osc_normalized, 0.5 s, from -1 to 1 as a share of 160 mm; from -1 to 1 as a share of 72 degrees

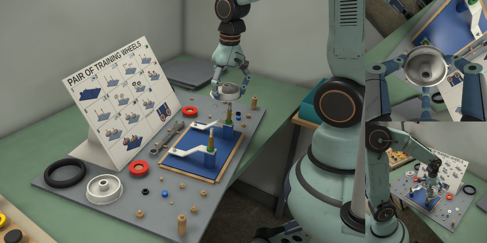R 296 -107 185, 0 0 -100, 96 28 0, 81, tips 0 -50 147, 42 24 146, -42 24 146. Base. Camera 35 789 644, 35 -77 -53, -91 -42 0

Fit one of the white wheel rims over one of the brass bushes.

[-0.134, 0.131, -0.094, 0.000, 0.000, 0.000, 0.06, 0.000, 0.000, 0.000, 0.000, 0.000, 0.000, 0.000, 0.000, 0.000, 0.000, 0.000, 0.000]
